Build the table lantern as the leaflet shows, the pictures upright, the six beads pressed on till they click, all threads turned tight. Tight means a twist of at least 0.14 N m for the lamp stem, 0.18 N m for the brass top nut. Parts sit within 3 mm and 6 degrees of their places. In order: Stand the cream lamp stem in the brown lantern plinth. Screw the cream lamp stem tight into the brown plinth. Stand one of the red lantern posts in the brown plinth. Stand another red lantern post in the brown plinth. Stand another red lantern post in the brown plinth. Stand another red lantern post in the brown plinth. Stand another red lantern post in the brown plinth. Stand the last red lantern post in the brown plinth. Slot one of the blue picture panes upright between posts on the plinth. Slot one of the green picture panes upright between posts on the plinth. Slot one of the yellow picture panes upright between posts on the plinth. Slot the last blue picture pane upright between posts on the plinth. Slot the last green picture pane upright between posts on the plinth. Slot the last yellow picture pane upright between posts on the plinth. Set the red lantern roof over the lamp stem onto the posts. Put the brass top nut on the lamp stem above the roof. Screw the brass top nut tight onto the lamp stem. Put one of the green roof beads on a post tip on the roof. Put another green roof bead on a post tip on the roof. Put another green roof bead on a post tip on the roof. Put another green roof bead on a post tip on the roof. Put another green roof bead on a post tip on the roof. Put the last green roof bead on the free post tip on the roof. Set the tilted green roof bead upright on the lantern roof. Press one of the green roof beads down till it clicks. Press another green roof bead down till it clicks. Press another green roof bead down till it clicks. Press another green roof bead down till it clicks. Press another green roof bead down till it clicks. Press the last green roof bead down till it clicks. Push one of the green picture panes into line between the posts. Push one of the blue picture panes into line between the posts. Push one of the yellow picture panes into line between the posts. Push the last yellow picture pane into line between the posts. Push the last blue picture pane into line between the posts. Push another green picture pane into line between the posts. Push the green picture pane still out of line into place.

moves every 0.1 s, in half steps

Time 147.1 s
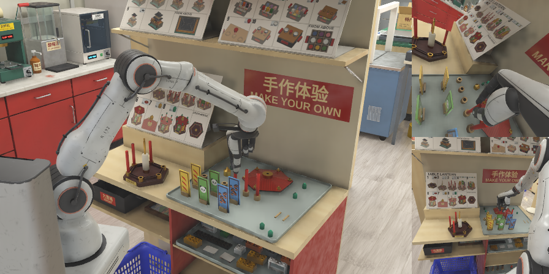C523 R528679605500600501486500599000t521550677i523580679m509562605r486557594l470556585e458571523

Rt501503499i501495498m500500499r500500499l500500499
Rt501507498i501493497m500500496r500500496l501500496
Rt501510497i501493497m500499495
R498494500t501510497i501493497m500500495r500500496l501501496
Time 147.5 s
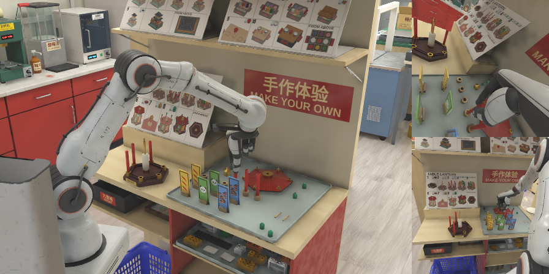C523 R528679605500600501486500599000t522551676i523578678m509561601r486557590l470556581e458571523

R498480500m500500495r500500496l501501496
R498462498i501492498m500500496r500500496
R498456498m500500496r499501496l500501497
R498460498m500500496r499501496l500501497
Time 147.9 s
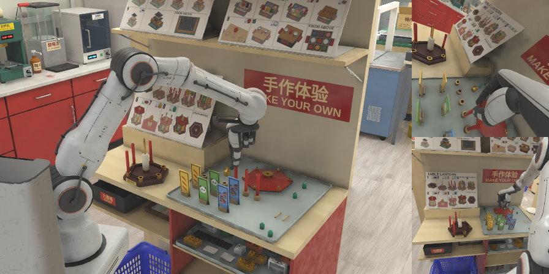C523 R528671605501600501487499599000t522551676i523578678m509562595r486558585l470558577e457569522

R498476500m500500496r500501496l500501497
Rm500500496r500501497l500501497
hold
Rm500501497r499502498l500501498
hold
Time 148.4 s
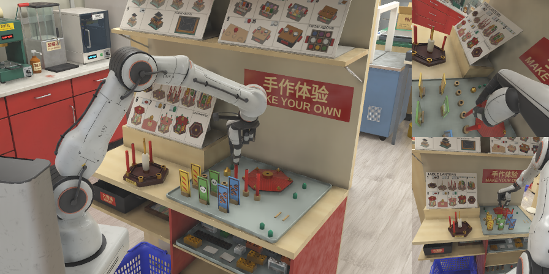C523 R528670605500600501486500599000t522551676i523578678m509562591r486559581l469559573e456569522

R489490502m500502498r499502499
R478484508
R453486522
R431494534502500500500
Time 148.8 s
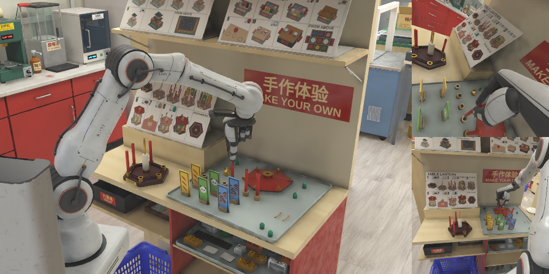C523 R523668607500600501487499599000t522551676i523578678m509564589r485561580l469559572e453567521

R415498541504500501500
R404498545504500501500i502491497r500501499
R402498547504500501500
R404496547504500501500
